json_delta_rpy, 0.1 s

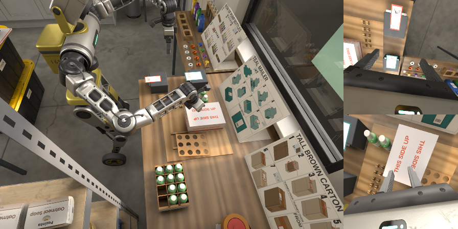R 589 -235 158, 36 25 -90, 57 -82 0, 38. L 455 97 294, 0 0 -100, 0 100 0, 110. Base. Camera 388 -794 948, 7 54 -84, 100 -7 4

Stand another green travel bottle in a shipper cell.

{"right": {"position": {"x": 13.3, "y": 19.8, "z": 0.5}, "rotation": {"roll": 0.2, "pitch": -0.7, "yaw": 0.9}}}
